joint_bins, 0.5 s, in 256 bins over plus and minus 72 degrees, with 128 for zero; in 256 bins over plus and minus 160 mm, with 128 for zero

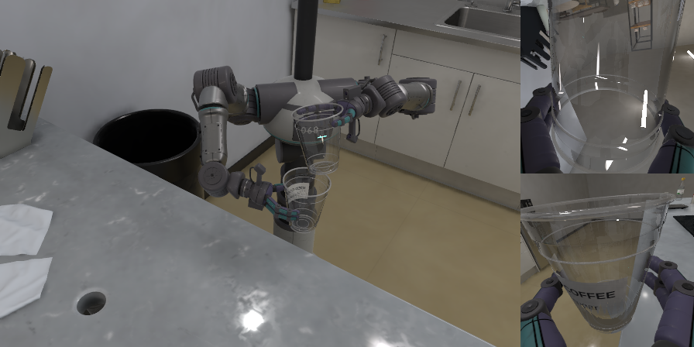R joints 136 18 -1 81 85 -69 -37, 467 -129 110, 45 89 -9, 89 -46 0, 65, tips 0 -40 96, 8 37 97, -8 34 97. L joints 116 11 94 61 140 20 44, 450 -100 282, 43 -90 4, 86 42 28, 76, tips 0 45 96, 8 -42 97, -8 -44 97. Torso joints 267. Camera 1073 -309 653, -79 14 -60, 17 99 0

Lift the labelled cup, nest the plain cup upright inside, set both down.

131 128 128 133 128 129 125 153 128 128 128 128 128 128 128 128 128 125 122 130 121 125 127 152 188 128 128 128 128 128 128 128 128 128 128
